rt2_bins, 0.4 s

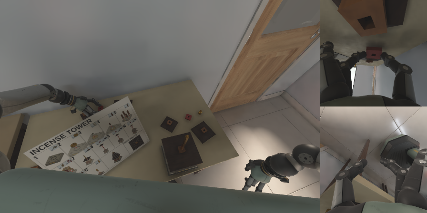R 263 -419 5, 0 1 -100, -96 28 0, 30, tips 0 -25 145, 23 101 131, 0 23 146, -23 100 131. L 565 448 30, 23 -61 -76, 93 38 -2, 33, tips 0 26 145, 23 -93 136, 0 -24 146, -23 -92 137. Base. Camera 126 7 739, 57 5 -82, 9 -100 0

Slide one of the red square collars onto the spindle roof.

0 128 128 128 128 128 128 196 128 128 128 128 128 128 128 128 128 128 128 128 128 127 133 136 129 128 219 128 128 128 128 128 128 128 128 128 128 128 128 128 128 128
